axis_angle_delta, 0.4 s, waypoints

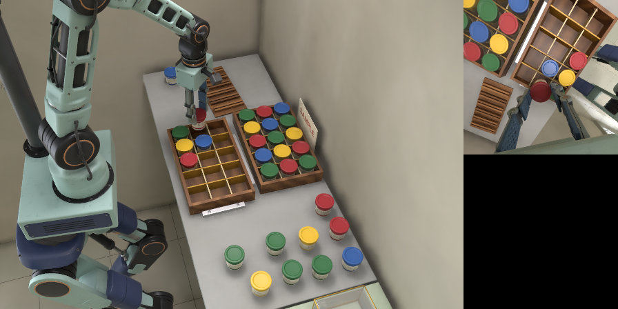R 344 212 123, 0 0 -100, -63 -78 0, 48. Base. Camera 255 -836 1130, 12 65 -75, 98 -18 0

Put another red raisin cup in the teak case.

position: 0.0 0.0 -3.5; rotation: 0.98 -0.18 0.00 0.5; gripper: 4.4
